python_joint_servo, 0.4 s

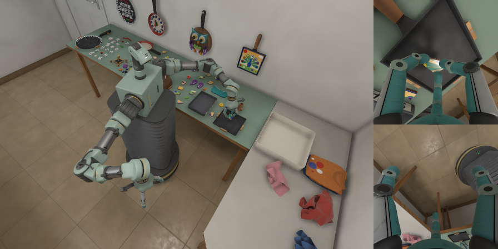R joints 141 93 -116 108 -147 151 26, 311 -539 204, 0 0 -100, -31 95 0, 142, tips 0 -82 147, 71 41 147, -71 41 147. L joints 86 38 -89 82 -123 88 -8, 621 221 59, 21 -12 -97, 87 -43 24, 30, tips 0 16 143, 25 -8 146, -25 -8 146. Torso joints 321. Base. Camera 551 -760 1128, -16 58 -80, 94 33 5
right.servo_j([2.457, 1.616, -2.021, 1.877, -2.565, 2.642, 0.448])
right.gripper.move(0.142)
right.move_thumb(0.000, -0.082, 0.147)
right.move_index(0.071, 0.041, 0.147)
right.move_middle(-0.071, 0.041, 0.147)
left.servo_j([1.494, 0.667, -1.551, 1.426, -2.146, 1.541, -0.142])
left.gripper.move(0.030)
left.move_thumb(0.000, 0.016, 0.143)
left.move_index(0.025, -0.008, 0.146)
left.move_middle(-0.025, -0.008, 0.146)
torso.move(0.321)
base.move(0.000, 0.000, 0.000)

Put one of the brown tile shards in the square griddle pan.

left.servo_j([1.464, 0.676, -1.551, 1.424, -2.125, 1.493, -0.241])
left.gripper.move(0.015)
left.move_index(0.010, -0.006, 0.140)
left.move_middle(-0.010, -0.005, 0.140)
